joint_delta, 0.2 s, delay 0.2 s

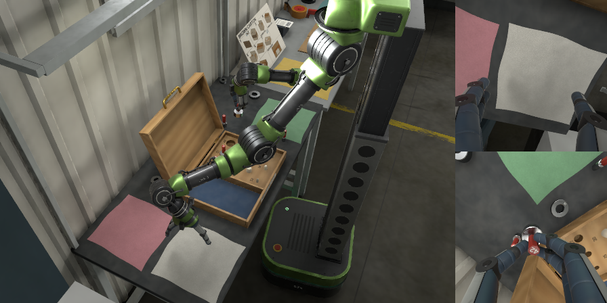R joints -28 -4 107 -38 -87 -114, 451 -100 148, 1 0 -100, -75 66 -1, 5, tips 0 -11 145, 12 13 146, -12 10 146. L joints 41 33 50 -27 -113 -45, 442 594 106, 0 0 -100, -100 0 0, 126, tips 0 75 145, 12 -74 147, -12 -74 147. Torso joints 812. Base. Camera 84 1294 1357, 20 -66 -73, -96 -29 0

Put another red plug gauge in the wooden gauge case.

R382582407474418614495t500514494i500488495m500490496 L500498503500499499500 B500500500
